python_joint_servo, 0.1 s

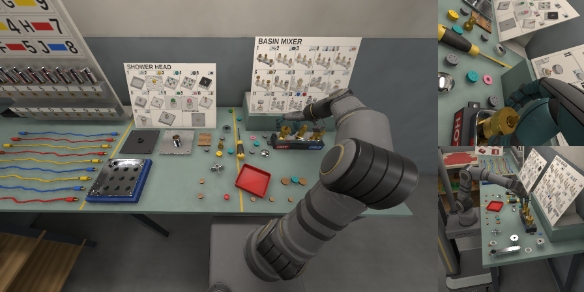R joints 48 14 18 92 35 67 -92, 473 -128 892, 5 -2 -100, 66 75 2, 43, tips 13 11 104, 20 67 105, 6 67 105. Torso joints 363. Base. Head 0 50. Camera 17 158 1331, 64 0 -77, 0 -100 0
arm.servo_j([0.831, 0.252, 0.322, 1.607, 0.617, 1.175, -1.601])
arm.gripper.move(0.043)
arm.move_thumb(0.013, 0.011, 0.104)
arm.move_index(0.020, 0.067, 0.105)
arm.move_middle(0.006, 0.067, 0.105)
torso.move(0.363)
base.move(0.000, 0.000, 0.000)
head.move(-0.001, 0.873)

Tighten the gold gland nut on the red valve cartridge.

arm.servo_j([0.825, 0.279, 0.321, 1.571, 0.600, 1.196, -1.599])
